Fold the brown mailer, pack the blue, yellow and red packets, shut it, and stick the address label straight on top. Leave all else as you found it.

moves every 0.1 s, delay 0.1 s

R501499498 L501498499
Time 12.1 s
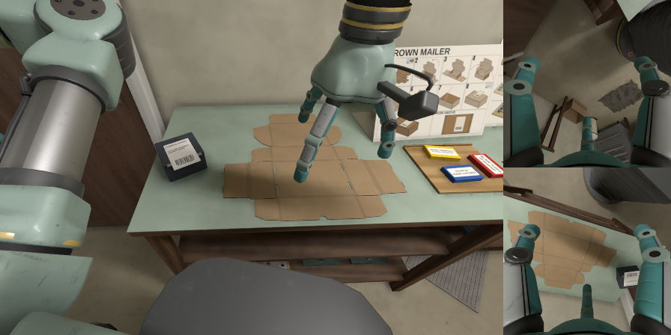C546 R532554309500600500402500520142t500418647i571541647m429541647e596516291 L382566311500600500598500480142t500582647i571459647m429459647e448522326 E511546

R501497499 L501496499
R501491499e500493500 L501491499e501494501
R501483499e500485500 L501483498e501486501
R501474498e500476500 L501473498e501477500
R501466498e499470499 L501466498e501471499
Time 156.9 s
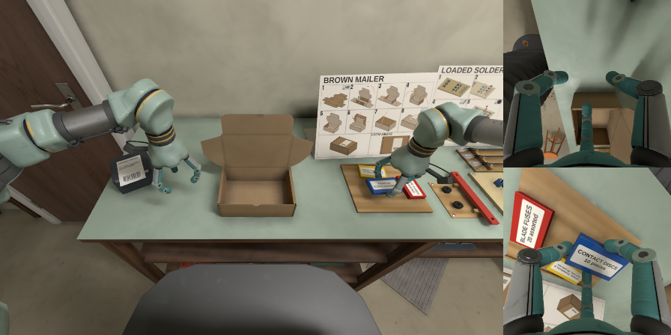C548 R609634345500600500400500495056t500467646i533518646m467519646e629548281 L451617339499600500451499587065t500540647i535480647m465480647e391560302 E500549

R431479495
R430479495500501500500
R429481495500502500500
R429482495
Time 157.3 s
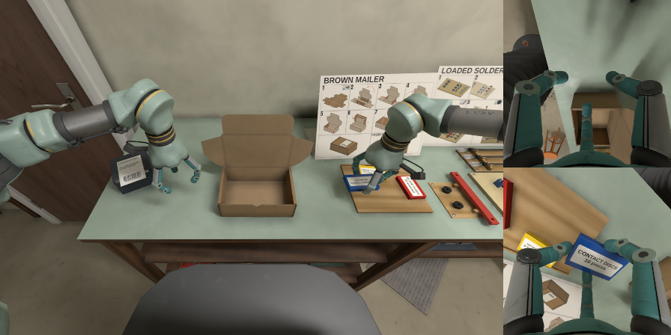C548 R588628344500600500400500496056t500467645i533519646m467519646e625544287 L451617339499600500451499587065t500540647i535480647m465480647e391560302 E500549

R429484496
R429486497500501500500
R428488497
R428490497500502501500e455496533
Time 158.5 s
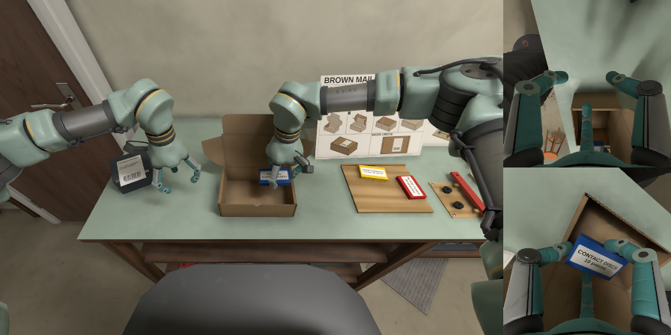C548 R521622344500600500400500501056t500467645i533519646m467519646e584541315 L451617338499600500451499587065t500540647i535480647m465480647e391560302 E500549

R465536499
R480551499
R491556499
R498552498
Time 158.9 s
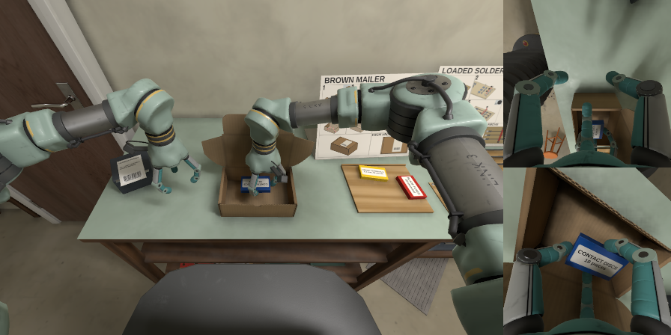C548 R509633344500600499400500502056t500467645i533519646m467519646e572549318 L451617338499600500451499587065t500540647i535480647m465480647e392560302 E500549

R501539498
R501525498
R501513498t500501500i484498496m516498496
Ri485498496m515498496
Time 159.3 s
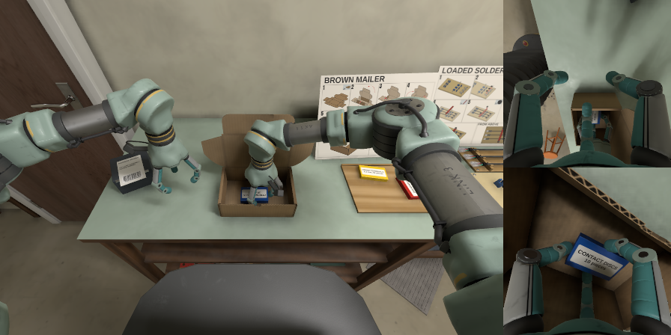C548 R509646344500600499400500502056t500467645i533519646m467519646e569559318 L451617338499600500451499587065t500540647i535480647m465480647e391560302 E500549

Rt500501500i492499499m508499499
Rt500501500i499500500m501500500
Rt500499500i501501500m499501500
Rt500497500i502501500m498501500
Rt500496500i502502500m498502500
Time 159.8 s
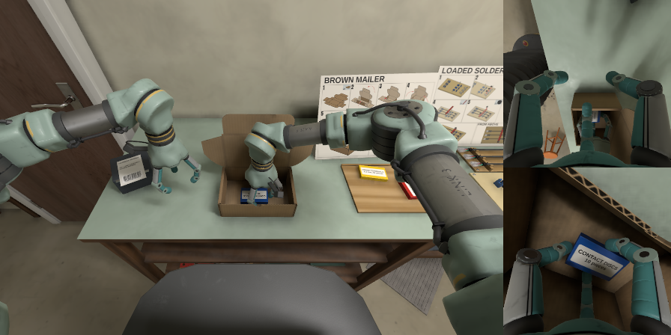C548 R509647344500600500400500502059t500466646i535519647m466519647e569560318 L451617338499600500451499587065t500540647i535480647m465480647e391560302 E500549

hold
Ri501501500
Rt500498500i499500500m501500500
Rt500494500i502501500m498501500
hold
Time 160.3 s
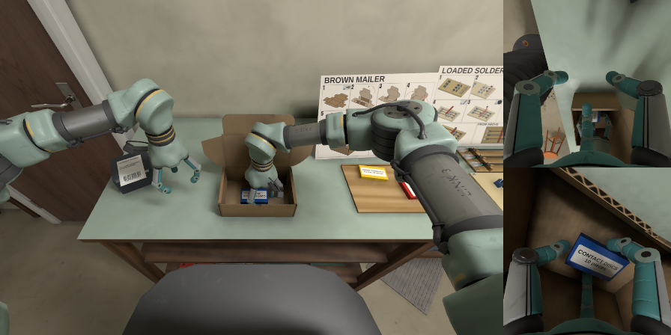C548 R509647344500600500400500502065t500462646i536521647m464521647e569560318 L451617338499600500451499587065t500540647i535480647m465480647e392560302 E500549

Rt500496501
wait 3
R501499499
hold
R502500499
hold
hold
Rm499500500
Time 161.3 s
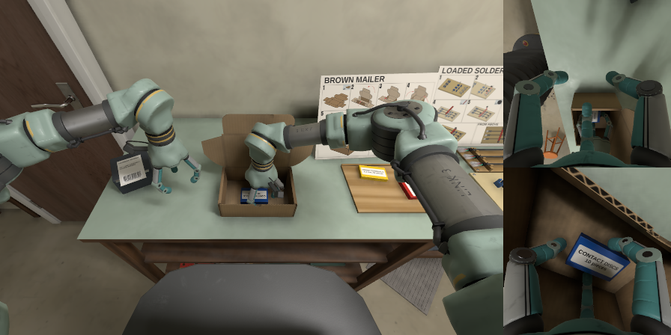C548 R509647344500600500400500502071t500457647i538522647m463522646e569560318 L451617338499600500451499587065t500540647i535480647m465480647e392560302 E500549

R502499499
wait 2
R502478499
R502456499e503469501 Le501501501
R504440499
R509438498
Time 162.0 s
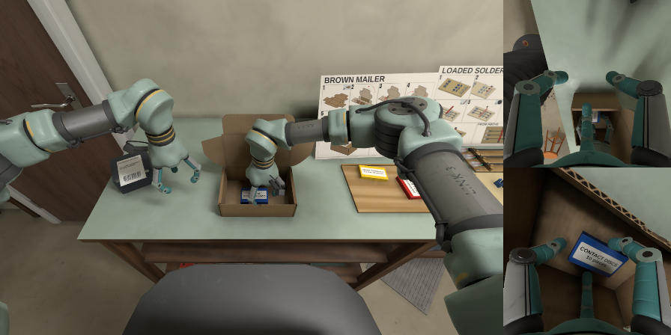C548 R510642344500600500400500502071t500457647i538522647m462522646e570557318 L451617338499600500451499587065t500540647i535480647m465480647e392560302 E500549

R521448497500501500500
R535460497500502500500
R551475498500503500500
R562486498
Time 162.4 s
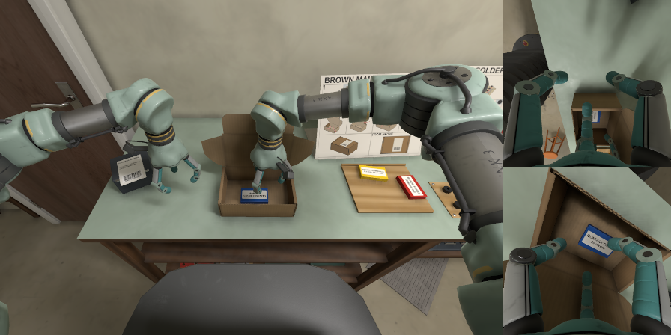C548 R515625344500600500400500502071t500457647i538522647m462522646e577544317 L451617338499600500451499587065t500540647i535480647m465480647e392560302 E500549

R568493498500503500500
R571497498500503500500
R571498500500503500500
R570499502500503499500
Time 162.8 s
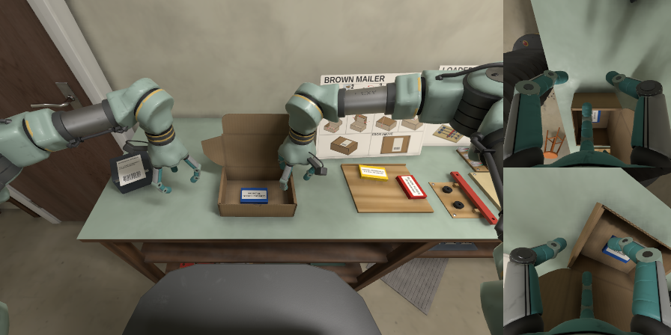C548 R534622344499600500400499506071t500457647i538522647m462522646e593541311 L451617338499600500451499587065t500540647i535480647m465480647e391560302 E500549

R570500505499503499500
R569501508499503499500e536499476
R568502511500503500500e531500478
R568503514500503500500
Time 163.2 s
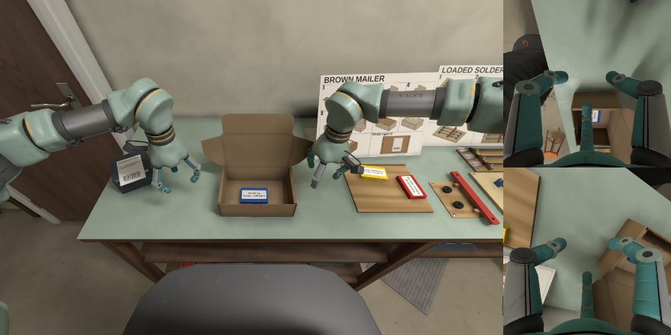C548 R556622345500600500400500509071t500457647i538522647m462522646e608541302 L451617339499600500451499587065t500540647i535480647m465480647e391560302 E500549

R567504517
R566505519500503499500
R565506522
R565506524501503499500
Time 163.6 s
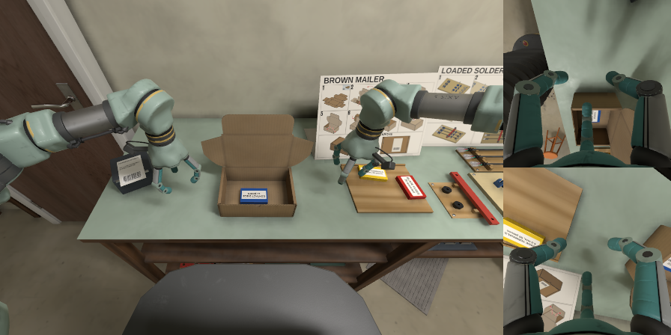C548 R577624350499600499401499512071t500457647i538522647m462522646e616542296 L451617339499600500451499587065t500540647i535480647m465480647e391560302 E500549

R564507527501503500500
R564508528501503500500
R564508529500503500500
R560507527500503499500
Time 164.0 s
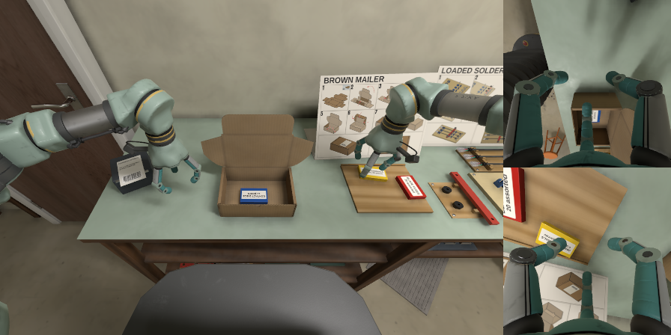C548 R598627359499600500401499515071t500457647i538522647m462522646e618545294 L451617339499600500451499587065t500540647i535480647m465480647e391560302 E500549

R543504519
R524502510501501499500
R509499503
hold
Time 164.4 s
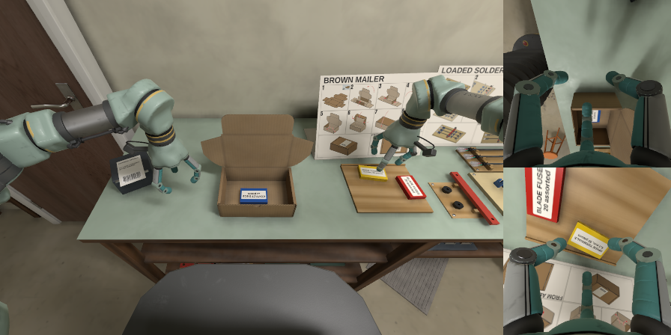C548 R613629366499600499402499517071t500457647i538522647m462522646e614550298 L451617338499600500451499587065t500540647i535480647m465480647e391560302 E500549

hold
hold
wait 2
R498498499
R497498499
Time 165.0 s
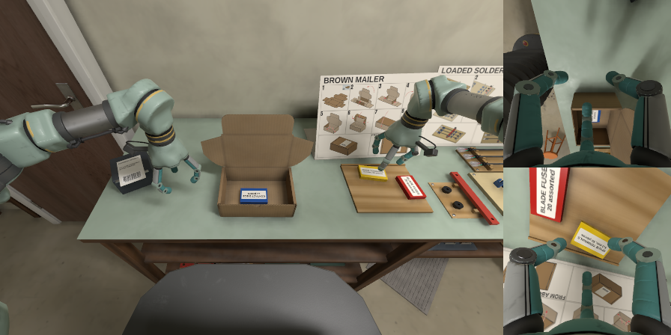C548 R614629366500600500402500517071t500457647i538522647m462522646e614550298 L451617338499600500451499587065t500540647i535480647m465480647e391560302 E500549

hold
hold
hold
hold
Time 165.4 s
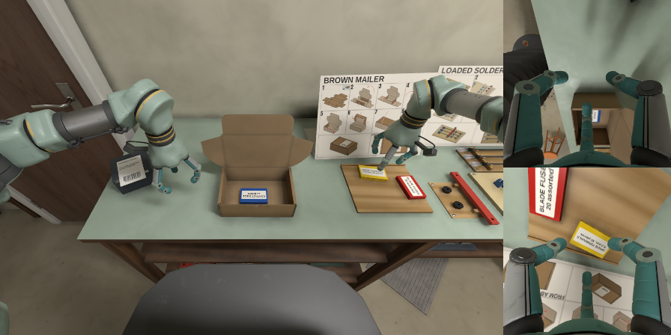C548 R614629367500600500402500517071t500457647i538522647m462522646e614550298 L451617338499600500451499587065t500540647i535480647m465480647e391560302 E500549

R499520498
R498540498500501500500
R498546497
R499537496
R499520491
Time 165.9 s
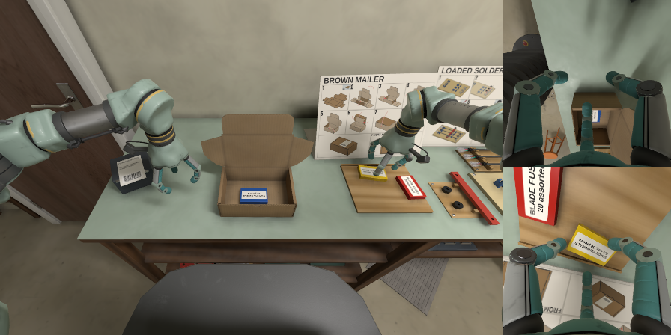C548 R613638367500600500402500518071t500457647i538522647m462522646e613556299 L451617339499600500451499587065t500540647i535480647m465480647e391560302 E500549

R499509486t500501500i499500500m501500500
R499504488
R499504494m501499500
hold
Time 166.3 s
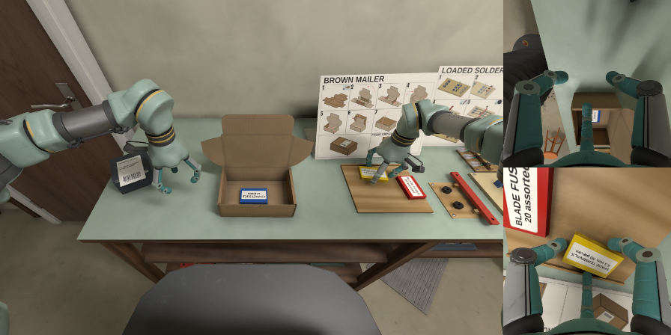C548 R613644364500600500402500518070t500457647i537522647m462522646e614558297 L451617338499600500451499587065t500540647i535480647m465480647e391560302 E500549

R499502500
hold
Rt500503500i497498500m503498500
Rt500504499i496497499m504498499
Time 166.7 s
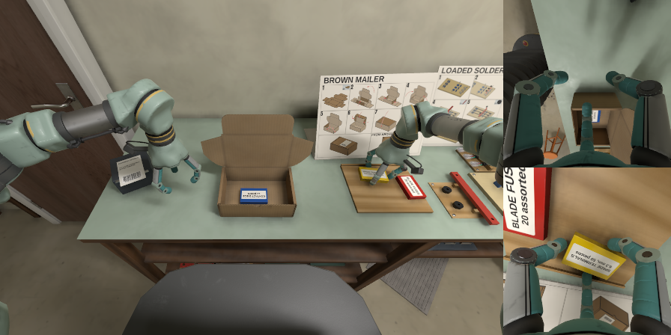C548 R613645364500600500402500518070t500457647i537522647m463521646e614559298 L451617339499600500451499587065t500540647i535480647m465480647e391560302 E500549

Rt500503500i498498500m503499500
Rt500504499i496498499m504498499
Rt500507499i492496499m508495499
Ri491495498m509495498
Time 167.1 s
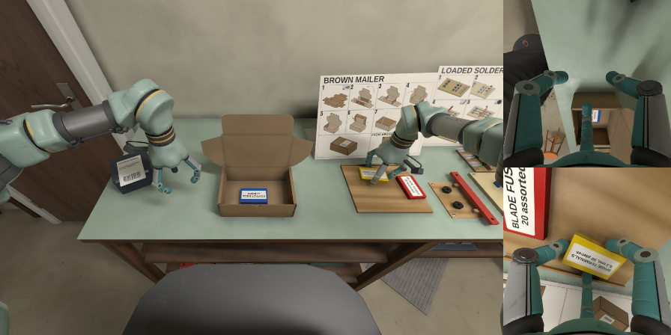C548 R613645364500600500402500518064t500461647i535520646m465520646e614559298 L451617338499600500451499587065t500540647i535480647m465480647e391560302 E500549

Rt500506499i491495498m509495498
Rt500509498i487493497m513493497
Rt500510497
Rm514493496
R499497498
R499493498
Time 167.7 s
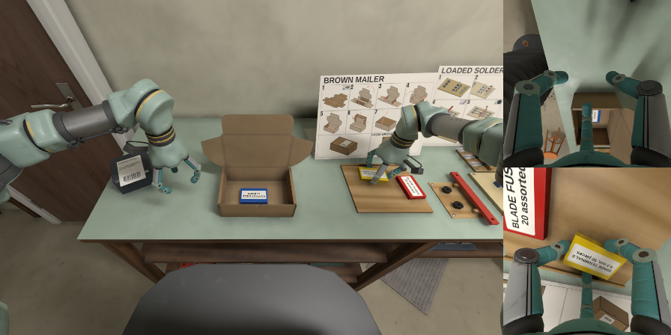C548 R613645364500600500402500518059t500463646i533518646m467519646e614559298 L451617338499600500451499587065t500540647i535480647m465480647e391560302 E500549

R499487498t500508498i487494496
R499475498
R499466498
R499470498
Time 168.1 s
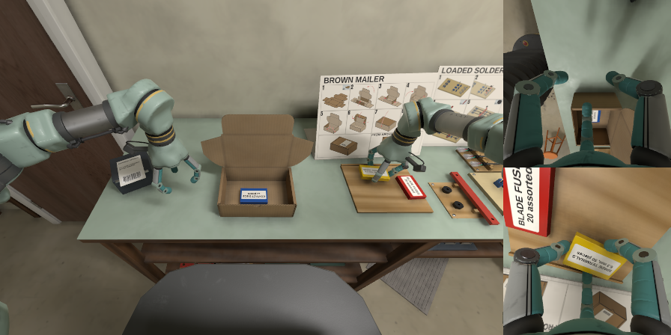C548 R613641364500600500402500518059t500464646i533518646m467519646e615557297 L451617338499600500451499587065t500540647i535480647m465480647e391560302 E500549

R499481498
hold
Ri486495496m514492496
hold
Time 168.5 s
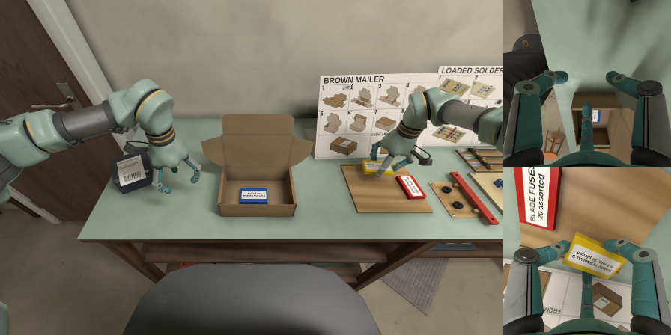C548 R613635364500600500402500518059t500464646i533518646m467519646e616553296 L451617339499600500451499587065t500540647i535480647m465480647e391560302 E500549

hold
R479492490500499500500
R460486481500498500500
R444481474500497500500e506479494
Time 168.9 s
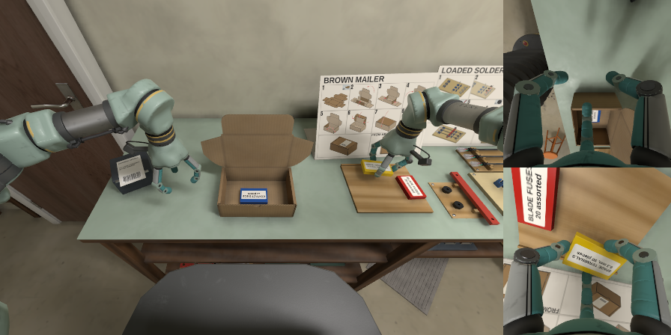C548 R610635363500600500402500518059t500464646i532519646m466519646e616553296 L451617338499600500451499587065t500540647i535480647m465480647e391560302 E500549

R437480471500497500500
R435480471500497500500
R434481471
R434481474500497500500
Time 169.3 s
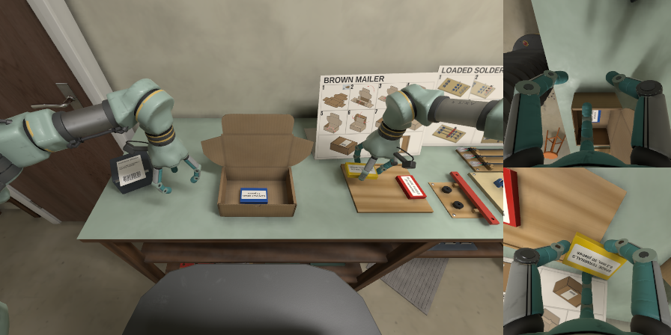C548 R592629355500600500401500515059t500464646i532519646m466519646e619546294 L451617339499600500451499587065t500540647i535480647m465480647e391560302 E500549

R434483476500497501500
R433485478500497501500
R432487480499497501500i486496496m515494496
R432488484499497500500
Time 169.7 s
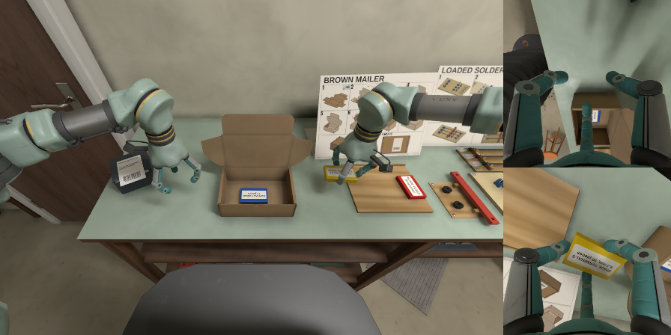C548 R571624348500600500401500512059t500464646i532519646m466519646e616542296 L451617339499600500451499587065t500540647i535480647m465480647e391560302 E500549

R431490487500497500500
R430492489500497500500e457495528
R429494491500497501500
R429495494500497501500
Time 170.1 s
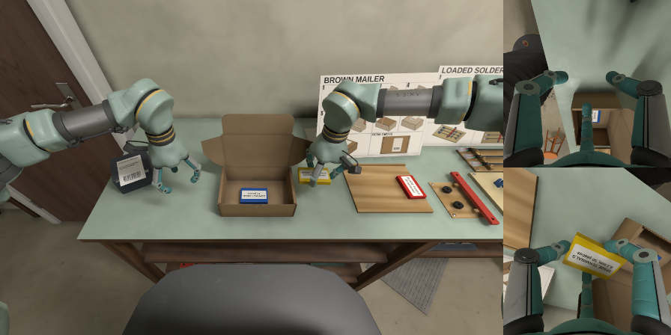C548 R549621344500600500400500509059t500464646i532519646m466519646e605540304 L451617339499600500451499587065t500540647i535480647m465480647e391560302 E500549

R429497496500496501500
R429499498500496500500
R430502499
R437509499500497500500
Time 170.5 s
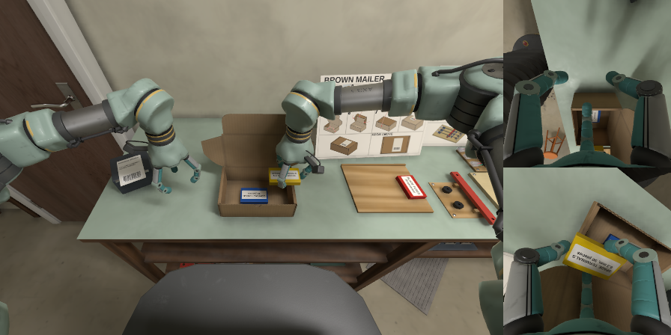C548 R527621344500600500400500505059t500464646i532519646m466519646e589540312 L451617338499600500451499587065t500540647i535480647m465480647e391560302 E500549

R447519499
R464535499
R479548499
R491550499
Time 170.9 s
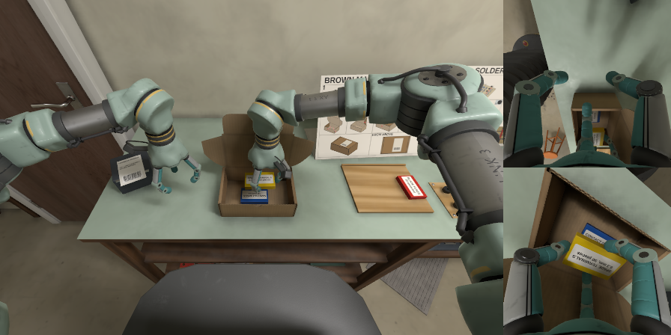C548 R511628344500600499400501503059t500464646i532519646m466519646e574545318 L451617338499600500451499587065t500540647i535480647m465480647e392560302 E500549

R497544499
R500530499
R500518498
hold
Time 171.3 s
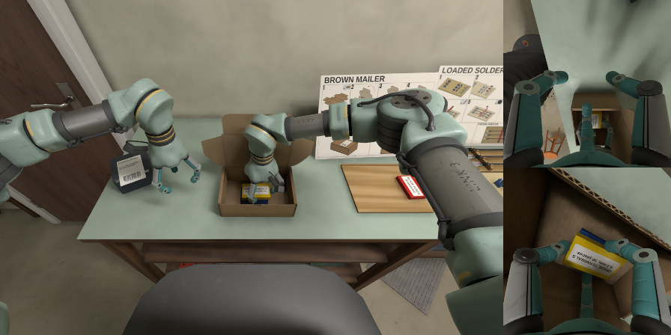C548 R509641344500600499400500502059t500464646i532519646m466519646e569555318 L451617338499600500451499587065t500540647i535480647m465480647e391560302 E500549

R501503498t500506499i490497498m512496497
R501501499t500502499i496499499m504499499
Rt500499500i501500500m499500500
Rt500498500i502501500m498501500
Rt500499500i500501500m500501500
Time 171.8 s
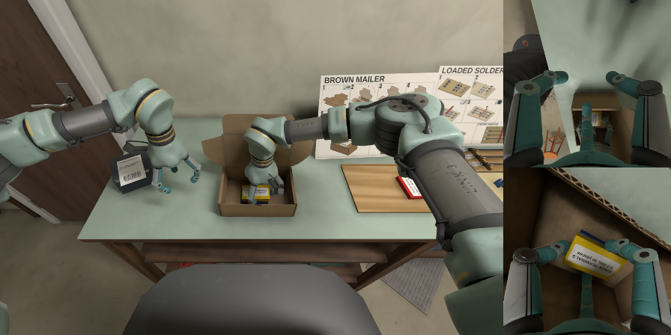C548 R509643344500600500400500503061t500463646i533519646m465520646e569557319 L451617338499600500451499587065t500540647i535480647m465480647e391560302 E500549

Rt500498500i501501500m499501500
Rt500496500i503502500m497502500
Rt500497500i503502500
Rt500498500m499501500
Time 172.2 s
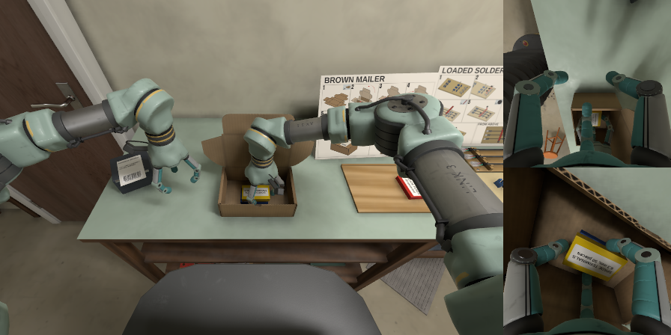C548 R509643344500600500400500502067t500459646i536521646m463521646e569557319 L451617338499600500451499587065t500540647i535480647m465480647e392560302 E500549

Rt500498500
hold
Rt500498501i501500501
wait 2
Rm500500501
hold
R502498498
R503499498
hold
R502499499
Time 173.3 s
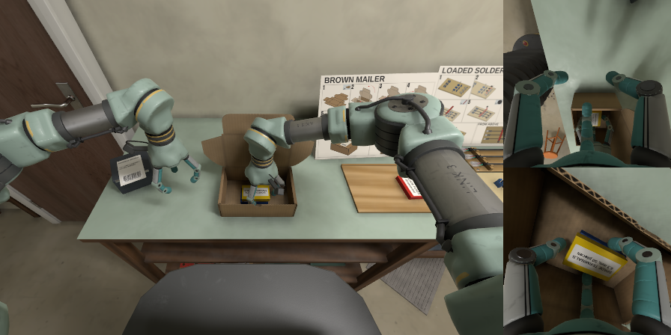C548 R509643344500600500400500502071t500456647i538522647m462522647e569557318 L451617338499600500451499587065t500540647i535480647m465480647e392560302 E500549

hold
hold
R501478499
R502458499
R506444499500499500500e508461499
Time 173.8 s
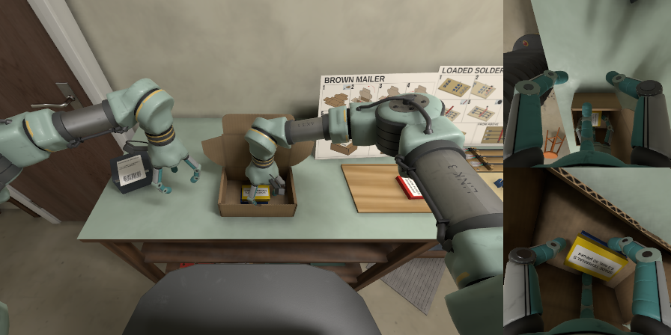C548 R509642344500600500400500502071t500456647i538522647m462522647e570556318 L451617338499600500451499587065t500540647i535480647m465480647e392560302 E500549

R514445498500498500500
R527456498500491500500
R540469498500484500500
R553482497500479500500
